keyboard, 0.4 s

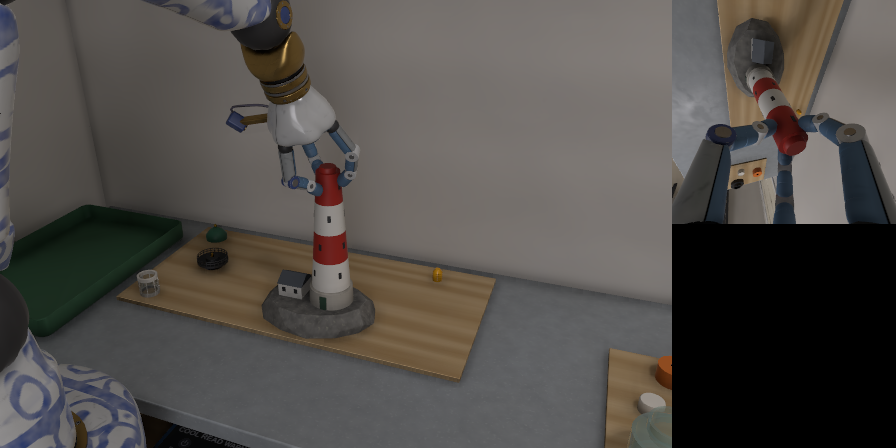R -23 332 822, 26 92 29, 64 -39 66, 30, tips 0 -17 144, 22 14 145, -21 13 146. Base. Camera 571, -1 44 90, 100 2 0

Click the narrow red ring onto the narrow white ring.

> r1 z6 thumb 0 -30 17 index 40 23 27 middle -41 25 29
